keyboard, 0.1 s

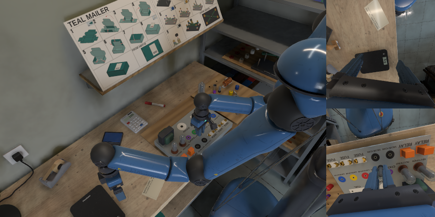R 123 943 710, 1 100 1, -72 1 -69, 16. L -231 835 387, 0 100 0, 40 0 -92, 94. Base. Camera 1880, -5 73 68, 100 7 0

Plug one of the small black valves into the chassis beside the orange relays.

R> a3 f4 s12 x16
